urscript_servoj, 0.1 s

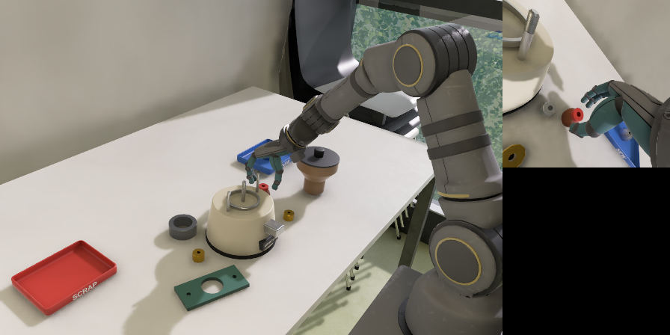R joints 17 27 -11 107 62 28 -85, 518 -148 786, 0 0 -100, 99 15 0, 41, tips 13 12 105, 21 66 105, 6 66 105. Torso joints 421. Base. Camera 27 594 1334, 50 -71 -50, -79 -61 6
servoj([0.3032, 0.4670, -0.1845, 1.8640, 1.0792, 0.4892, -1.4910])
rq_move(124)
set_thumb([0.013, 0.012, 0.105])
set_index([0.021, 0.066, 0.105])
set_middle([0.006, 0.066, 0.105])
set_torso([0.421])
set_base([0.000, 0.000, 0.0000])

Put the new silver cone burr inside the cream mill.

servoj([0.2755, 0.5181, -0.2590, 1.7290, 0.9874, 0.5287, -1.3075])
rq_move(122)
set_index([0.020, 0.067, 0.105])
set_base([0.000, 0.000, -0.0001])
